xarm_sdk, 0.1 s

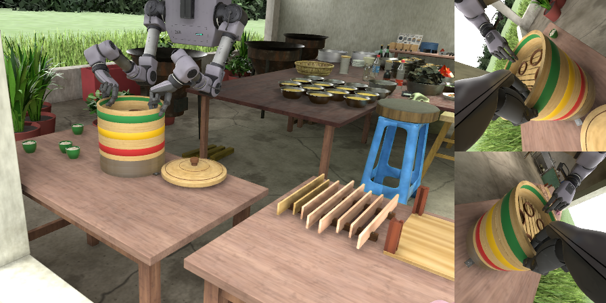R 538 -136 259, 35 0 -94, 0 100 0, 7, tips 15 38 124, 22 60 125, 5 60 125, -12 43 56, -28 40 51. L 536 130 258, 35 0 -94, 0 100 -1, 7, tips 15 -35 125, 21 -57 125, 5 -57 126, -12 -43 55, -28 -40 51. Base. Camera 1884 1079 711, -85 -40 -35, -44 90 5
right.set_servo_cartesian([537.6, -135.6, 259.1, -179.8, 20.7, -179.8])
right.set_gripper_position(58)
right.move_thumb(15.1, 38.5, 124.3)
right.move_index(21.6, 60.4, 125.2)
right.move_middle(5.0, 59.8, 125.1)
right.move_ring(-11.8, 42.8, 55.6)
right.move_little(-27.7, 40.0, 51.0)
left.set_servo_cartesian([535.8, 130.4, 258.4, -179.7, 20.6, -179.8])
left.set_gripper_position(60)
left.move_thumb(14.6, -35.0, 124.7)
left.move_index(21.3, -56.5, 125.4)
left.move_middle(5.0, -57.1, 125.9)
left.move_ring(-11.8, -43.0, 55.5)
left.move_little(-27.8, -40.5, 51.1)
base.move(0.0, 0.0, 0.0)

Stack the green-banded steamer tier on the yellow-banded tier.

right.set_servo_cartesian([537.7, -135.7, 258.2, -179.7, 20.7, -179.9])
right.set_gripper_position(62)
right.move_thumb(15.1, 38.8, 123.4)
right.move_index(21.6, 61.3, 124.7)
right.move_middle(5.0, 60.7, 124.6)
right.move_ring(-11.6, 42.4, 55.9)
right.move_little(-27.5, 40.1, 50.9)
left.set_servo_cartesian([535.8, 130.4, 257.1, -179.7, 20.5, -179.7])
left.set_gripper_position(59)
left.move_thumb(14.9, -36.3, 124.2)
left.move_index(21.3, -57.4, 125.4)
left.move_middle(5.0, -58.0, 125.8)
left.move_ring(-11.6, -42.6, 55.9)
left.move_little(-27.6, -40.6, 51.1)
base.move(0.2, 0.2, 0.0)
